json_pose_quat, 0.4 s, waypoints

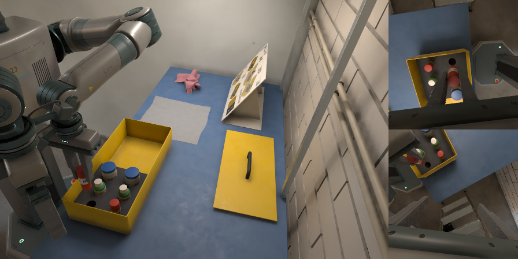R 509 -367 294, 0 0 -100, 84 -54 0, 128. L 438 -196 172, -1 1 -100, -100 -9 1, 27. Base. Camera 861 -576 765, -21 75 -63, 94 32 6
{"right": {"position": [0.509, -0.367, 0.294], "rotation": [0.000, -0.878, -0.479, -0.002], "gripper": 0.128}, "left": {"position": [0.438, -0.196, 0.172], "rotation": [0.001, -0.737, 0.675, 0.007], "gripper": 0.027}, "base": [0.000, 0.000, 0.000]}

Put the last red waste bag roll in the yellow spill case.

{"right": {"position": [0.509, -0.366, 0.294]}, "left": {"position": [0.440, -0.204, 0.112], "rotation": [0.000, -0.737, 0.676, 0.001], "gripper": 0.022}}
